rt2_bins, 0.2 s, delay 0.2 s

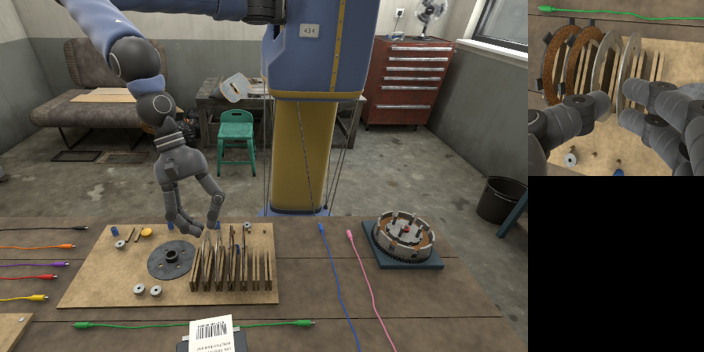R 789 -331 143, 34 33 -88, 17 -94 -29, 9, tips 0 -17 176, 15 15 178, -15 15 178. Base. Camera 1229 -190 579, -82 -1 -57, -2 100 1

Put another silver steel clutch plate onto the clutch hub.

0 130 128 123 128 128 128 240 128 128 128 128 128 128 128 128 128 128 128 128
